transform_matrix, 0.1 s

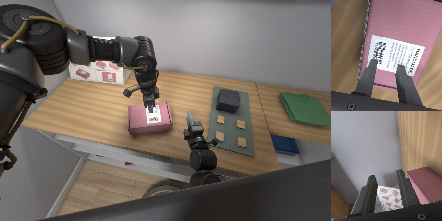R 445 -182 140, 99 -6 -11, -11 0 -99, 31. L 520 -9 151, 0 0 -100, 100 -2 0, 30. Head -10 53. Camera 122 -13 647, 59 -10 -80, -17 -98 0
right matrix: -0.056 -0.105 0.993 0.445 -0.998 0.002 -0.057 -0.182 0.004 -0.994 -0.105 0.140; gripper: 0.031
left matrix: 0.025 1.000 -0.002 0.520 1.000 -0.025 -0.003 -0.009 -0.003 -0.002 -1.000 0.151; gripper: 0.030
head: -0.174 0.924

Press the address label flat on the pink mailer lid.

right matrix: -0.056 -0.107 0.993 0.445 -0.998 0.001 -0.056 -0.182 0.005 -0.994 -0.106 0.140
left matrix: 0.025 1.000 -0.003 0.537 1.000 -0.025 -0.003 0.007 -0.003 -0.003 -1.000 0.190; gripper: 0.040
